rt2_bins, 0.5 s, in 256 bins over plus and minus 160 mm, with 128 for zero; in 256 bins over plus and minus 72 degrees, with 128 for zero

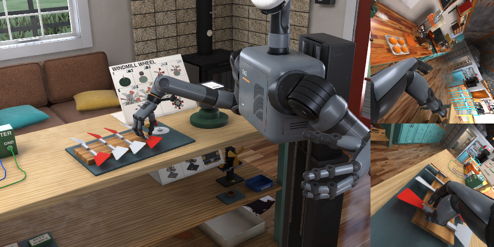R 411 -481 62, 0 0 -100, 92 39 0, 23, tips 17 27 124, 25 66 125, 6 66 125, -13 40 67. L 235 530 408, 89 -45 -1, -42 -84 34, 96, tips 17 13 122, 29 -106 124, 6 -107 125, -18 -107 121. Base. Camera 623 1164 772, -21 -90 -38, -97 24 -3

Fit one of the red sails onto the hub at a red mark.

0 128 128 119 128 128 128 195 128 128 128 128 128 128 128 128 128 128 128 128 128 128 128 128 128 128 0 128 128 128 128 128 128 128 128 128 128 128 128 128 128 128
